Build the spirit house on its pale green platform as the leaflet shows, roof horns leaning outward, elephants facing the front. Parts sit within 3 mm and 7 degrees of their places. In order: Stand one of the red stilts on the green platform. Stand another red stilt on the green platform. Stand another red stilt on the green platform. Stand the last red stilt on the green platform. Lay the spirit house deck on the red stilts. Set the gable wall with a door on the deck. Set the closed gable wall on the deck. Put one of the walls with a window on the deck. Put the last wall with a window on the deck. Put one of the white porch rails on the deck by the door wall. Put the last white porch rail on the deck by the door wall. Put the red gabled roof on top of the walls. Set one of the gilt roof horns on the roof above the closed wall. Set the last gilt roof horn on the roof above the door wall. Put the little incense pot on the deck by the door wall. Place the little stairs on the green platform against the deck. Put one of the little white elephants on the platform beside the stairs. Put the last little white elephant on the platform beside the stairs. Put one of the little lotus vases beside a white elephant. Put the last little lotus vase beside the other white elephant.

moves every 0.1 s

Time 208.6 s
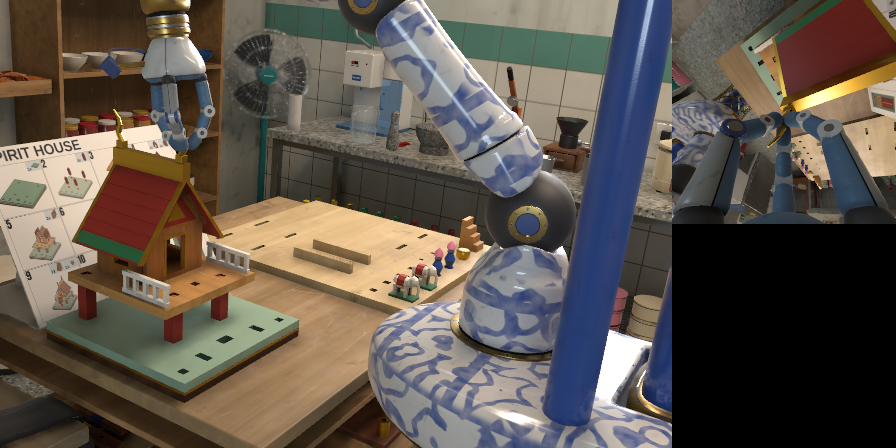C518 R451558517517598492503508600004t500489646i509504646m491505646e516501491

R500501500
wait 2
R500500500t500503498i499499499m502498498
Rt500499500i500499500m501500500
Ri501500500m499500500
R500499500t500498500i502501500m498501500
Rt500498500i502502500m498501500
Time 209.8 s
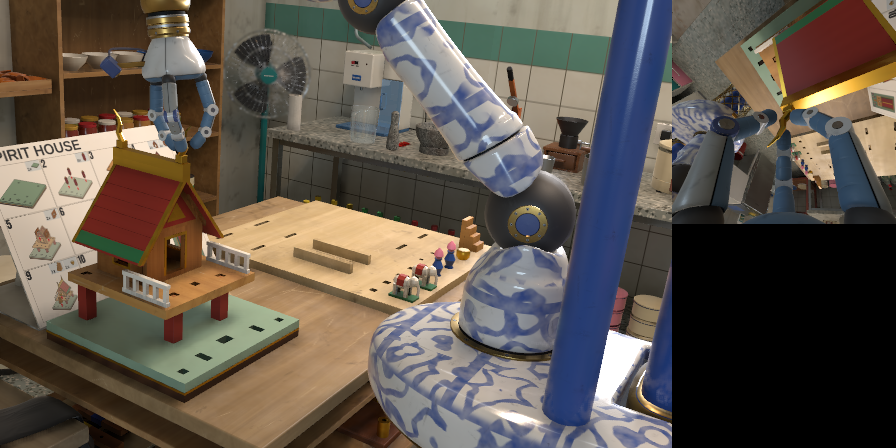C518 R451558517517598492503508600020t500482646i516509646m484509646e516501491

R500498500
R500488500
R501477501t500497500i503502500m497502500
R505474501500498501500t500491500i507505500m492505500
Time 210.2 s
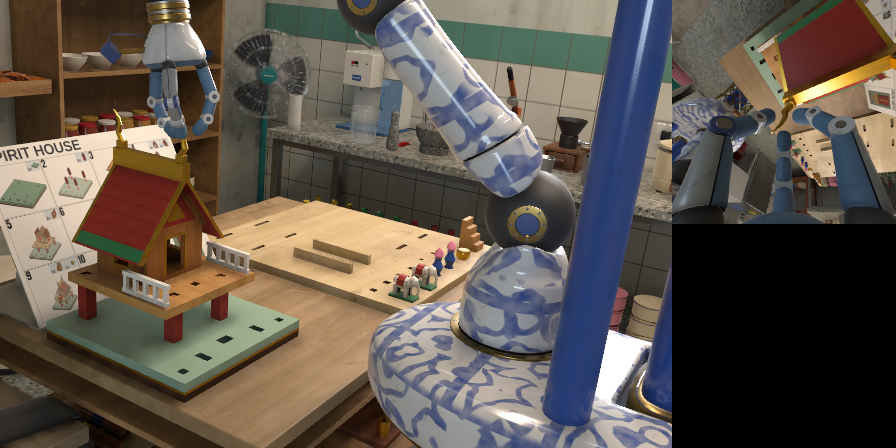C518 R452552517516598492503508600025t500479646i518510646m482510646e516502491

R510477502500496501500i507504500
R521483505500494502500
R530489511500492502500
R542495520500489503500
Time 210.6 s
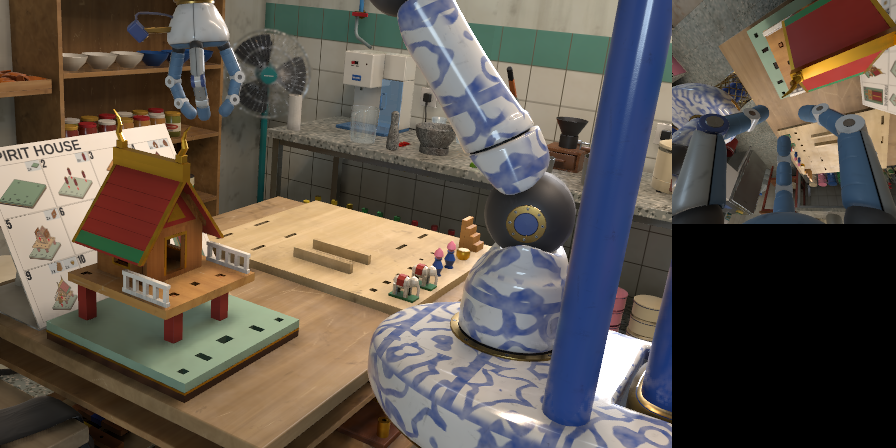C518 R461546520514599493492508599040t500472646i524514646m476514646e523495490

R548501527500487504500
R550507532501487504500
R550511536501487503500
R547514537501487503500
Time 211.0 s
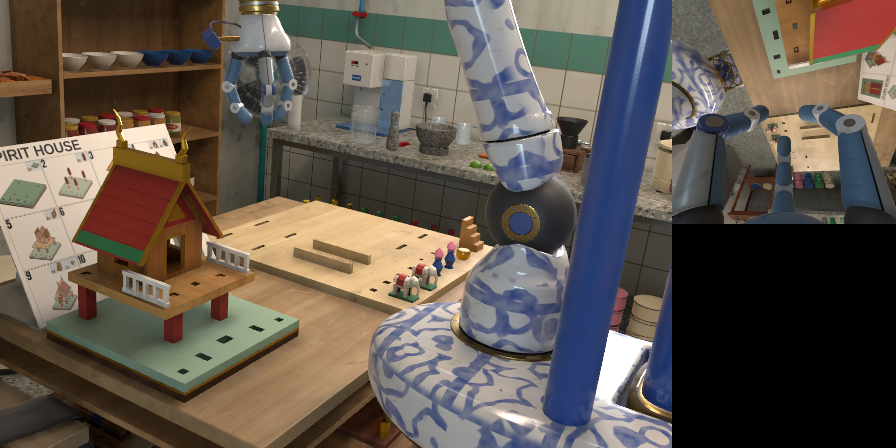C518 R482549534509599496473507596040t500472646i524514646m475514646e540486490

R546516538501487503500
R546518538501487503500
R545520538502487503500
R544521539502486503500
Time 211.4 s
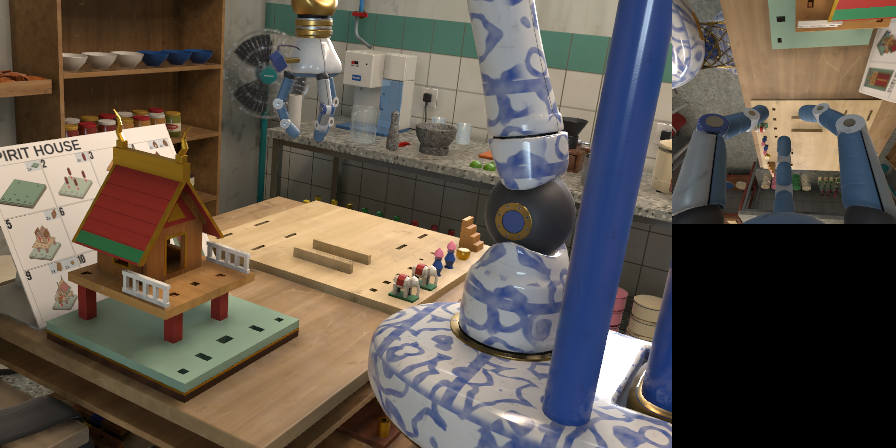C518 R500558551505600498455503589040t500472646i524514646m475514646e549484491

R543521539502487503500
R543523539502487503500
R542524538502488503500
R542524538502488502500
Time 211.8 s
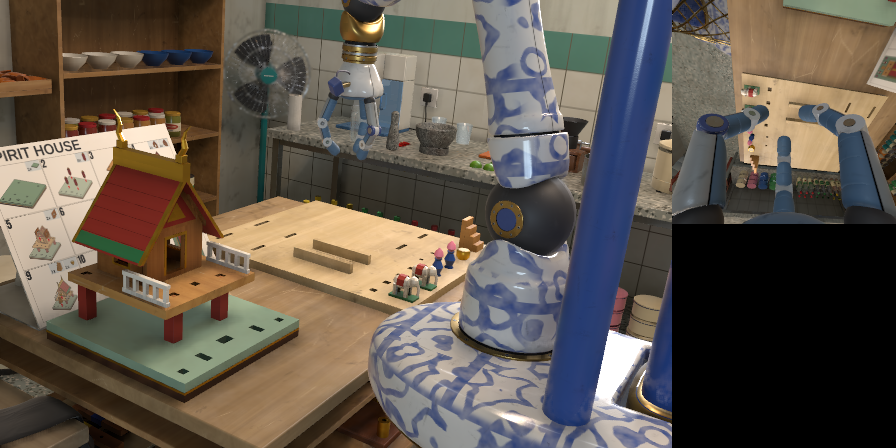C518 R518567567500600501440499580040t500472646i524514646m475514646e553484495

R542525538503488502500
R543527538503489502500
R542527537503489502500
R541527536503490502500
